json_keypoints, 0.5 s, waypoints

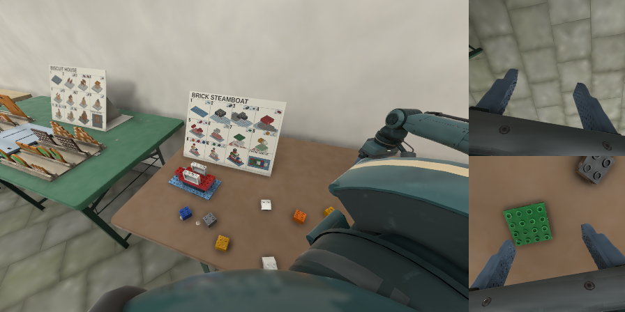R 171 -705 836, 1 1 -100, 35 94 2, 85. L 344 318 896, 1 -1 -100, -89 45 -1, 72. Base. Head -34 40. Camera 99 -48 1261, 63 -43 -64, -56 -83 0
{"right": {"points": [169.6, -706.5, 955.8, 152.9, -754.0, 834.9, 189.8, -655.9, 836.7]}, "left": {"points": [343.5, 318.9, 1016.5, 303.0, 338.6, 896.1, 385.3, 297.5, 896.9]}, "base": [0.0, 0.0, 0.000], "head": [-0.599, 0.699]}

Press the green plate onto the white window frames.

{"right": {"points": [157.7, -731.5, 939.5, 140.6, -779.6, 818.9, 177.9, -681.6, 820.1]}, "left": {"points": [343.0, 318.3, 1015.2, 303.1, 339.0, 894.8, 385.1, 297.4, 895.6]}, "base": [0.0, -0.3, 0.001]}
